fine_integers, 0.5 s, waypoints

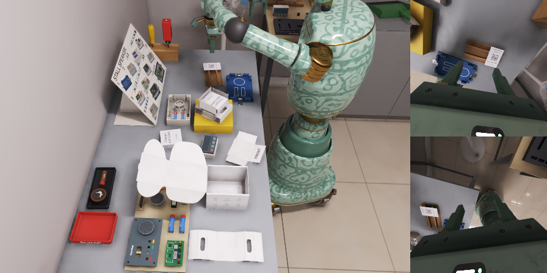R 401 -322 214, 1 0 -100, -71 -70 -1, 68. L 546 25 200, 0 1 -100, 44 -90 -1, 68. Base. Camera 137 1362 1126, 20 -63 -75, -95 -32 1
40082,-32200,21362,-28927,12069,-122,6800,54577,2469,19990,-30519,-7108,50,6755,0,0,0

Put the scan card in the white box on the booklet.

40063,-32106,21391,-28949,12077,-133,6800,54564,2567,19992,-30545,-7115,51,6755,273,-3905,-601
